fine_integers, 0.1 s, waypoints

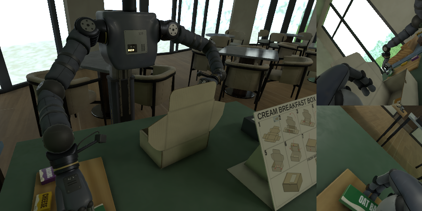R 668 -425 814, 0 0 -100, 100 2 0, 29, tips 15 22 124, 24 67 125, 6 66 125, -10 40 62, -21 40 55. L 420 179 941, 26 -66 -71, -26 66 -71, 27, tips 15 -26 124, 24 -67 125, 7 -68 125, -10 -40 66, -22 -39 60. Base. Camera 1042 -454 1311, -75 49 -44, 53 85 3
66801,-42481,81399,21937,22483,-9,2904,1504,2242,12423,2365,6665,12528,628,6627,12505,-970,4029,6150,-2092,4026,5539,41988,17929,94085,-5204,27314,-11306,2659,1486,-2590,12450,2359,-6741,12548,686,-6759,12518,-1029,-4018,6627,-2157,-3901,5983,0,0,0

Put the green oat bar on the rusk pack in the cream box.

66755,-42454,82855,21937,22475,13,1467,1592,3434,12174,2264,6066,12433,608,6090,12323,-979,4046,6122,-2050,4047,5493,41912,17946,94083,-5139,27347,-11237,2576,1513,-2656,12355,2355,-6734,12549,699,-6762,12545,-1035,-4009,6613,-2114,-3916,5925,2,0,1
